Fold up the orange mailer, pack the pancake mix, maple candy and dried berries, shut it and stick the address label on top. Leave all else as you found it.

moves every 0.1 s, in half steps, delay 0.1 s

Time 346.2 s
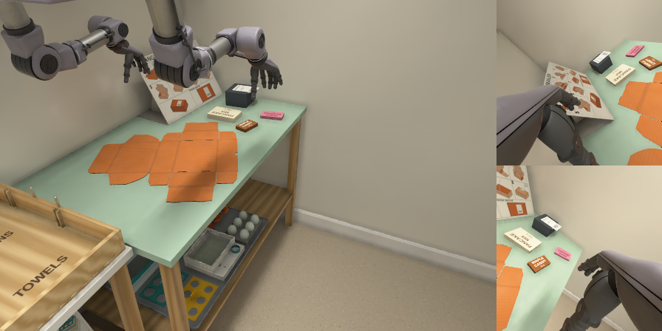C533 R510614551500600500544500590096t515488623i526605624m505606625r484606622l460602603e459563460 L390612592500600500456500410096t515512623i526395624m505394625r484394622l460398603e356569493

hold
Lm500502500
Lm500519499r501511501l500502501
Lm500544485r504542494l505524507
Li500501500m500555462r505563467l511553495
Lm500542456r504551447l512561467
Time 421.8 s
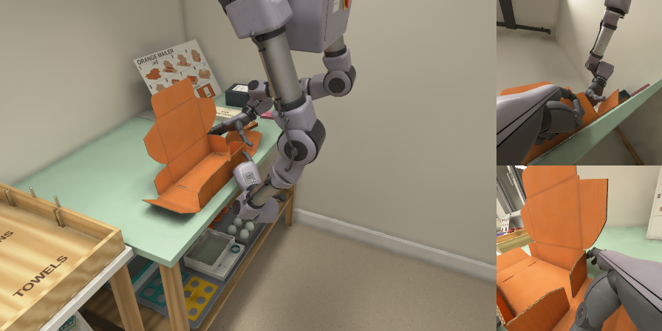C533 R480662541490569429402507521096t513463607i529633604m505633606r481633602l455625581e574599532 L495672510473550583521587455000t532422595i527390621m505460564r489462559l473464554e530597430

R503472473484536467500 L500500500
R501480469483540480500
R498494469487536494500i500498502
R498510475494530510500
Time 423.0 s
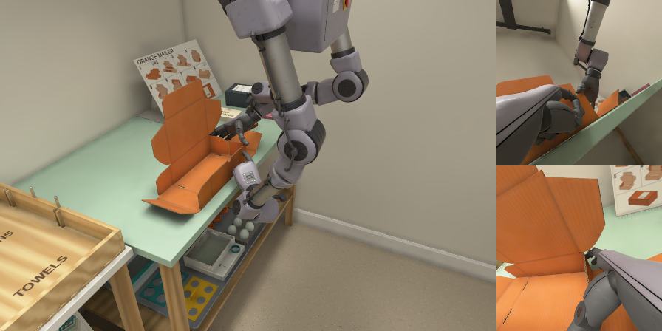C533 R479659533471560426418525552096t515462607i529632604m505633606r481633602l455625581e577596515 L495672510473550583521587455000t532422595i526390622m505460564r489462559l473464554e530597430

R501514499 Li500499499
R501514499
R500512497l500501498 Li500500499
Rt494501501l500501498
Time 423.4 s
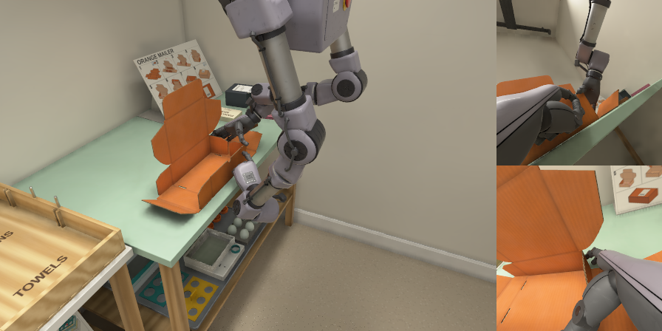C533 R479661533472560426418526552096t520461606i529632604m505633606r481633602l455625581e577596516 L495672510473550583521587455000t532422595i526390621m505460564r489462559l473464554e530597430

Rt492501501l500502498
Rl499503497 Li500502501
Rt490502501l500499502 Li500500501
Rt489502501
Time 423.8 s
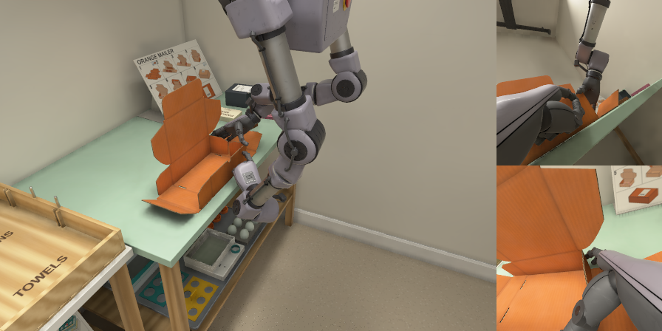C533 R479661533472561425418526552096t520461606i529632604m505633606r481633602l455627579e576596516 L495672510473550583521587455000t532422595i527389621m505460564r489462559l473464554e530597430

R500510497t488502501 L502488467499502499500i500501501
R501514496t488502500l500499501 L505470419494506498500
Rt487502500 L498454394484514494500
Rt486503500i500499501 L480442411475518492500
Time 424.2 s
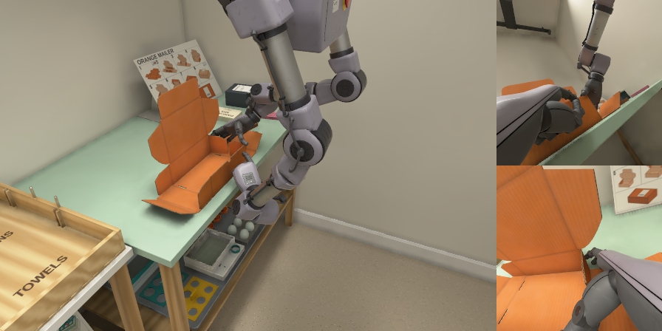C533 R479661534472561426419526552096t520461606i529632604m505633606r481633602l455625582e576596516 L496668500476553582521585451000t532422595i526390622m505460564r489462559l473464554e538592418

R501512493t485503501 L462434429468522491500
Rt484503501 L444432437461526492500
R501512493 L419432444456532496500i500499499
Rt483503500 L395450468456536501500
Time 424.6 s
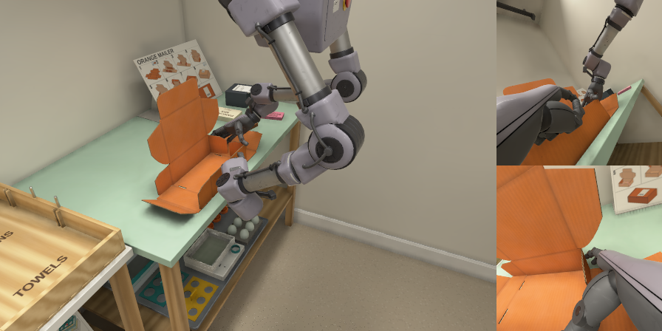C533 R479661534472561426419527552096t519461606i529633604m505633606r481633602l455625582e576596515 L488655484495573569514568428000t532422595i526390622m505460564r489462559l473464554e542584401

Rl500501499 L378474493456538507500
Rt483504500 L369502509455538511500
R502512494t484504500 L376526513458536511500
Ri500497502 L417568509472524507500
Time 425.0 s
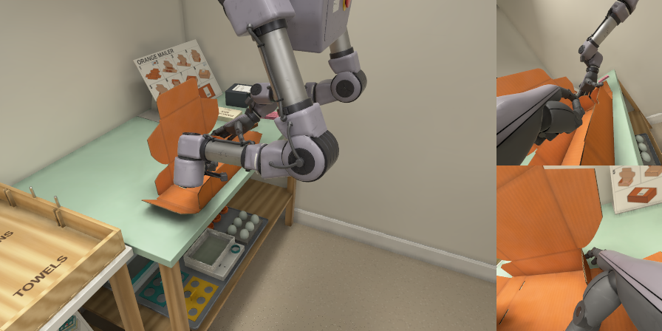C533 R479661534472561426419527553096t517462606i529633604m505633606r481633602l455625581e576596515 L463653481506590543489543410000t532422595i526390621m505460564r489462559l473464554e521597410

R501510496 L461604505487512502500
Rl500499501 L494604500
L499570501
Rt486504501 L501546499
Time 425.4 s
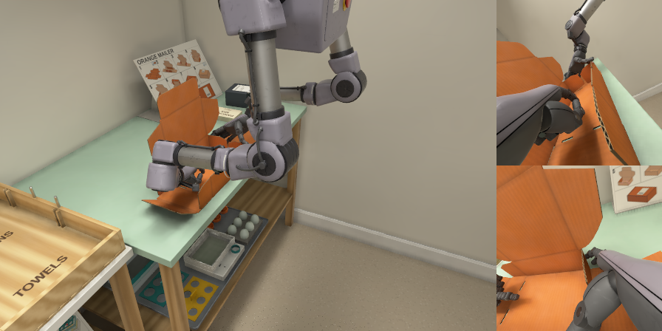C533 R479660534472561425420528553096t516462606i529632604m505633606r481633602l455626581e576596515 L455671482508594534481535408000t532422595i527390621m505460564r489462559l473464554e511601418

Rl500498502 L501536499
L500522500
Li500501501
Rl500498503 Li500502501
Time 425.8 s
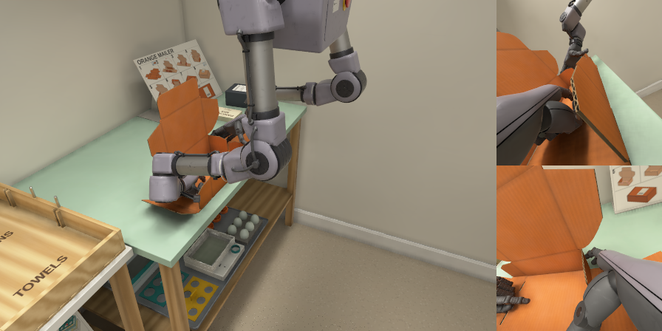C533 R479660534472561426420528553096t516462606i529632604m505633606r481633602l455625581e576596515 L455677482508593535481536409000t532421594i527387620m505460564r489462559l473464554e509601419

R502512494
Li500505502
R502512494502496507500
R501512493502494507500i500497503l501498503
R499512492500492506500 Lt501501501i499506503
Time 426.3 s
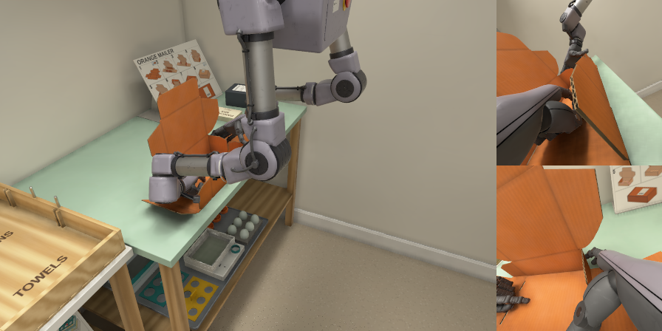C533 R479660534473561426419528552096t516462606i529633604m505633606r481633602l455625581e576596515 L455677482508593535481536409000t532421594i527387620m505460564r489462559l473464554e509601419

R499512492500490506500
R499512492 Li499507503
R499512492501492508500 Lt500501500
Rt486505501i500496502
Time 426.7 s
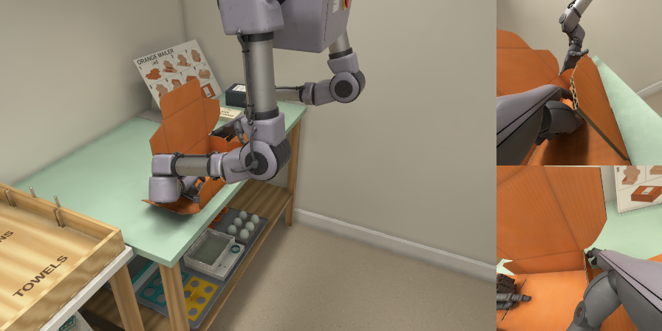C533 R479660533475561425418528550096t516462606i529633605m505633606r481633602l455625582e575596515 L455677482508593535481536409000t533422595i527388621m505460564r489462559l473464554e509601419

Lt499500500
Li499507503
hold
hold
L495458485
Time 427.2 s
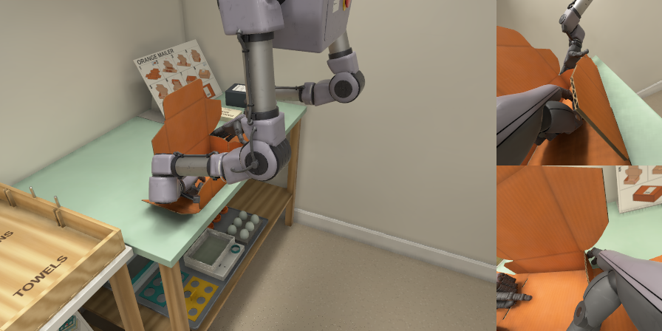C533 R479660533476561425417528549096t516462606i529631605m505633606r481633602l455625582e575597516 L455677482508593536481536409000t532422594i527388621m505460564r489462559l473464554e509601419

Rt486505502i500499502 L485412468494498500500i499506502
Ri500499501 L479388452496492496500
R502510494 L480396445498484490500i500497498
R501510493500496506500 L483424434502472480500i500496498
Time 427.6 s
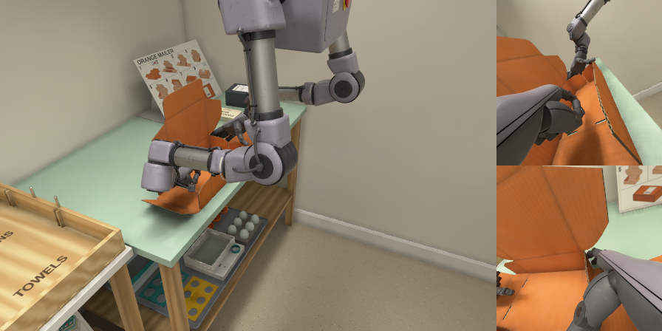C533 R479660533476561424417528549096t516462606i529631605m505633606r481633602l455625582e575597516 L452660475508594534485534407000t532422595i526394623m505460564r489462559l473464554e511597403

Ri500499501 L487456427501460472500
R501512496i500499501 L490474424502452467500
L490480424502452467500
Rt487505502 L487484427499452467500
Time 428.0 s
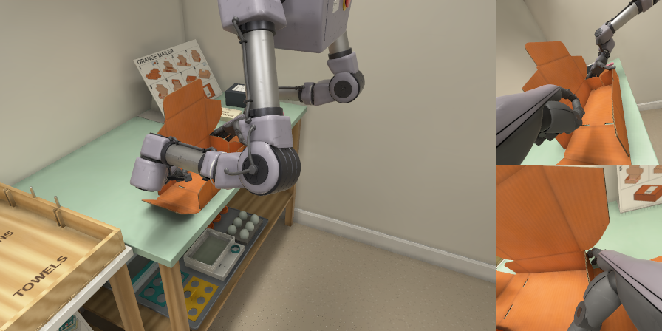C533 R479660533476561424417528549096t515462606i529632605m505633606r481633602l455624583e575597516 L450650461516591537518535408000t532422595i526390621m505460564r489462559l473464554e508583379

L481486437498454466500
L468490461496458462500
L451498489492464458500
L426506526487472454500
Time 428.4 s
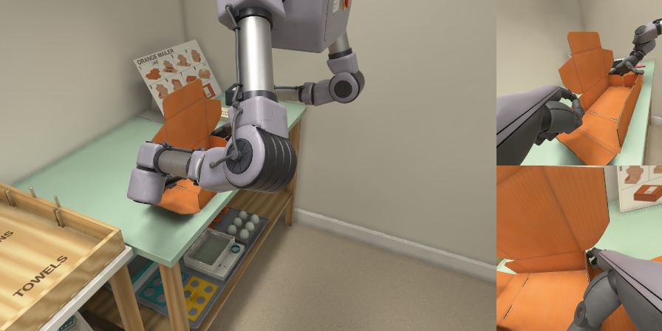C533 R479660533476561424417528549096t515462606i529632605m505633606r481633602l455624582e575597516 L444648450527587542554523419000t532422595i526390621m505460564r489462559l473464554e502576371

L419512549484482454500
Ri500498501 L442508542490490469500
Rl500498502 L478504515
Ri500499500
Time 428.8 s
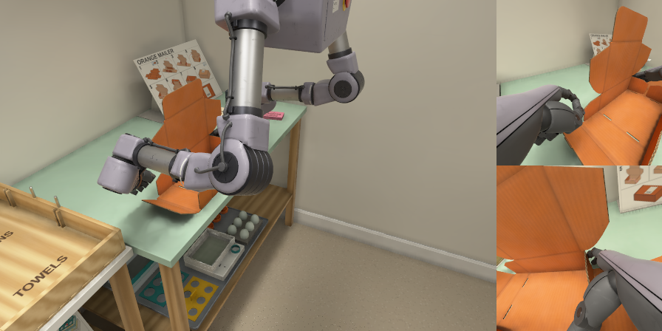C533 R478660533476561425417528549096t515462606i529632605m505633606r481633602l455624583e575597515 L432649457544580540566500425000t532422595i526390621m505460564r489462559l473464554e496588385

L500500500499500501500
Rt488506503l501497504 L500500500
hold
hold
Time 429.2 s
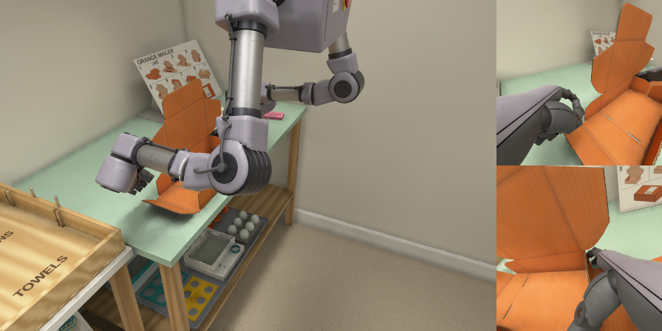C533 R478660533476561424417528548096t515462606i529632604m505633606r481633602l455624583e575597516 L432649457544581539566500425000t532422595i526390621m505460564r489462559l473464554e496588385

Rl501497504 Lt500508510i500496498m500500505r500500501
Lt498540530i501488493m500491528r500500516l500502506
Lt491578530i502485490m500461547r499480545l500496531
Lt484602503i502486489m500418538r495435552l493461550
Ri500500501l501498503 Lt485576488i501489490m500418514r492408526l483415526
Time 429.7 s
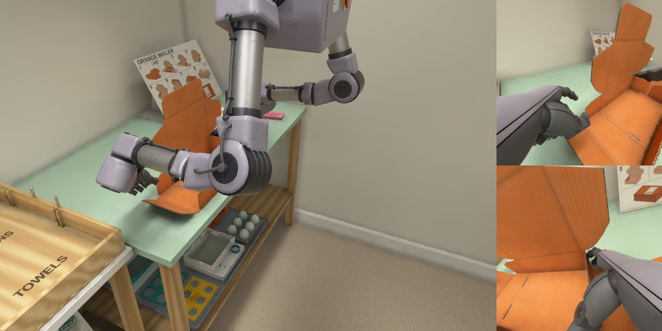C533 R478660533476561424417528548096t515462606i529632604m505633606r481633602l455623584e575597516 L432649457544581539566500425050t528475628i528378613m505440604r489457591l474466574e496588385

Lt491544479i501492492m500449496r493427500l482416496
Rl500498502 Lm500481493
Rt488506503 Lt499507494i500498498m500492495r499487492
Rl500498502 L501504501t499500499i500501501m500498500r500498500l500499499
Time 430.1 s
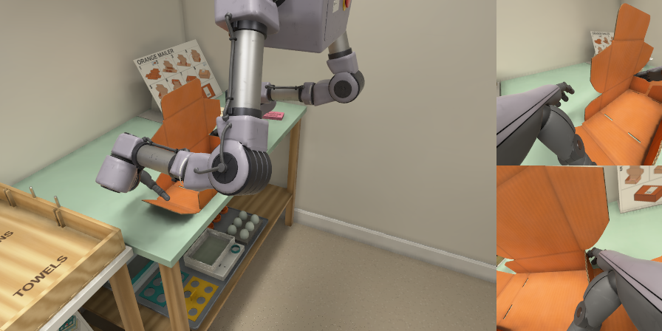C533 R478660533476561424417528548096t515462606i529633604m505633606r481633602l456622585e575597516 L432649457544581539566500425096t516536608i529368604m505372608r482372605l456377585e496588385

Ri500498502l500499500 L505522518495500503500t499499501i500500501m500499500l500501502
Rl500501499 L511542536489500506500t499495504i500502502m500501502r501505505l501504505
Rl500501498 L516546546486500507500t500499501i500501501r500500501l500499500
Rt489506503l500502497 L518536540486500507500t500496503i500504504m500504504r500503503l500502502
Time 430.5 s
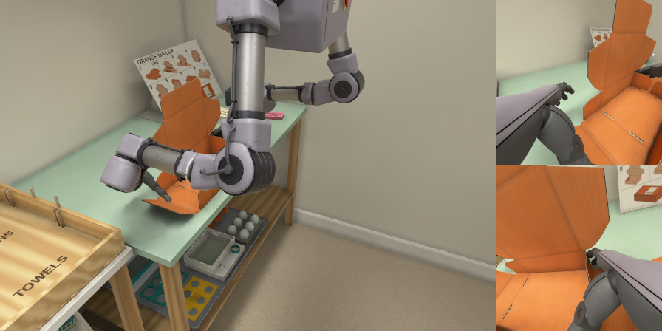C533 R478660533476561425417528548096t515462606i529633604m505633606r481633602l456621587e575597516 L433655462542584535566498425096t515534609i529369606m505369608r482372606l456379587e501595397

Ri500497501 L522522530489500509500t500496503i499504504m500505504r501505504l501504504
R502512494l499503496 L528512517492500509500i499506505m500505504l501505506
R502512494l499504495 L535502499495500506500t500497504i499506505m500505504r501505504l501504504
Rl499504495 L542496492496500504500t500495504i499506505m500505504r501505504l501503503
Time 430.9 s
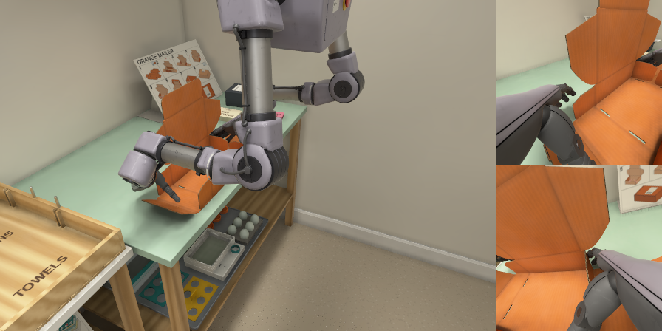C533 R478660532476561424417528548096t515462606i529632604m505633606r481633602l456622586e575597516 L438659467537588529566497425096t515530612i528374610m505375612r482377610l457384593e509597404

L546494490t500495504m500505504r500505504l501504503
Rl499503496 L549496496i500500499m500505503r501505504l501504503
Rl499503496 L551504500i500499499m500505504r501505504l501504503
Ri500500501 L550512501503496503500t500497501m500504504r501505503l501504503
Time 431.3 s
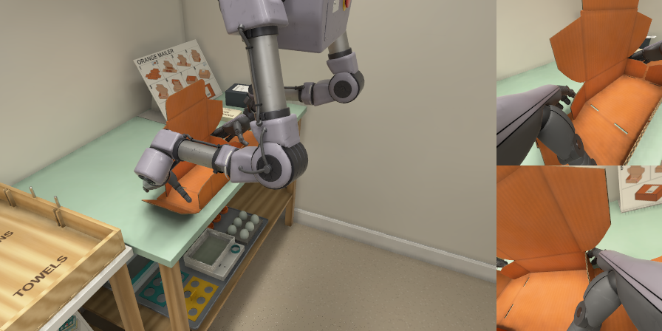C533 R479660532477561424417528548096t515462606i529631605m505633606r481633602l455625581e575597516 L448659465536589528567497426096t515525617i528377613m505381617r483383615l458389596e519595403

L537508509506484502500t500494502m500504503r501505503l501504503
L525504514506474500500t500492503i500501500m500505503r501505503l501504503
L511500518508470497500t500492503m500506503r501505503l501504503
R503512497 L503500518510472495500t500498501m500505503r501505503l501504503
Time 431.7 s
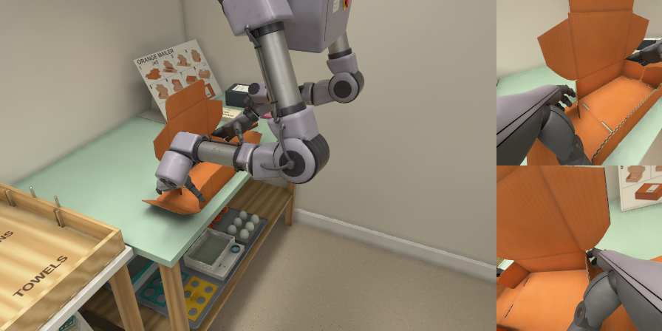C533 R479660532477560424417529548096t515462606i529632605m505633606r481633602l455627578e575597516 L454660468531588535576500435096t515518620i528376612m505386621r483389619l459394600e530593407

Rt489507504i500499500 L491504519509480492500t500497502i500499500m500505503r500505502l501504503
Ri500499500 L480508520509488492500t500496502i500499499m500505502r500505501l501504503
Rl500500501 L477506523514492491500t500500501m500505502r500505500l501504502
L485506526518494489500t500510496i500501501m500501500r499495498l500499500
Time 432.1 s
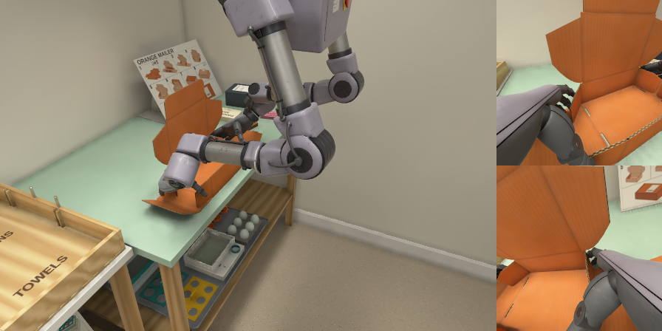C533 R479660532477560424417529548096t515462606i529632604m505633606r481633602l454627578e575597516 L452660472530584546584500446096t515515622i528376611m505393625r484395622l460399604e528594409

Ri500500501l500498502 L493504529521498489500t500498500i500506503m500502500l499494496
Rl500499502 L505502531521500489500t500482505i500511506m500504500
Ri500500501 L514500536516502491500t501472507i500512506m500506501
Ri500499500 L521500543512504492500t502483505i500507504
